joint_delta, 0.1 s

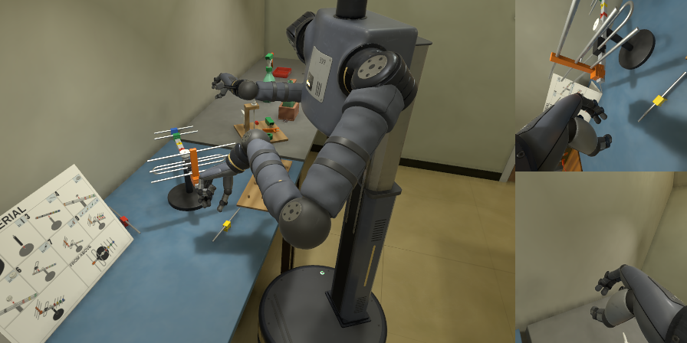R joints -36 26 23 129 -43 -73 97, 313 -576 243, 40 -58 -70, 0 -77 64, 28, tips 14 25 125, 23 68 126, 6 68 125, -10 40 66, -22 39 60. L joints 49 34 -87 125 10 -84 40, 421 66 163, 26 33 -91, -73 68 4, 28, tips 15 -25 124, 24 -68 125, 6 -68 125, -10 -40 66, -22 -39 60. Torso joints 832. Camera 493 863 792, -20 -81 -55, -97 24 0

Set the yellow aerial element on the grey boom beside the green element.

R501500499499500499500501t500500500i500500500m500500500r500500500l501500500 L452453471461442504557501t500500500r500500499l500500500
